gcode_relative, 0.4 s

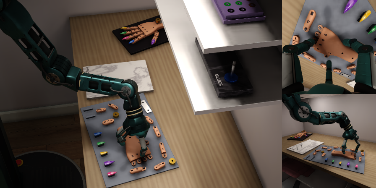R 492 -229 60, -1 0 -100, -28 96 0, 88, tips 0 -53 153, 45 26 153, -45 26 153. Base. Camera 336 -1238 1389, 12 69 -72, 99 -16 0

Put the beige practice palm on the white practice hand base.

G91 G1 X-0.1 Y-0.1 Z-3.3 A0.0 B0.0 C0.0 S88.5
